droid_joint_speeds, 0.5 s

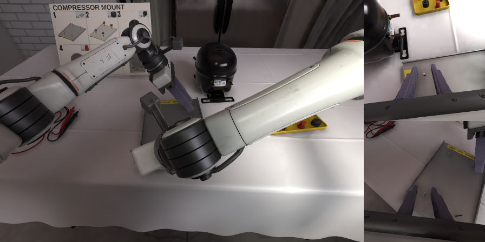R joints 111 8 -112 120 -126 60 96, 429 91 799, 55 35 -76, 54 -84 0, 36. L joints 80 13 -66 51 -87 78 -50, 628 8 800, 7 -54 -84, -99 -13 0, 36. Torso joints 195. Base. Head 3 44. Camera 152 5 1169, 72 4 -69, 6 -100 0

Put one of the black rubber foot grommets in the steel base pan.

[0.12, 0.03, 0.05, 0.01, 0.15, -0.03, -0.07, 0.72, 0.07, 0.00, 0.02, 0.01, 0.02, 0.06, 0.04, 0.72, -0.001, 0.000, 0.000, 0.000, 0.00, 0.00]
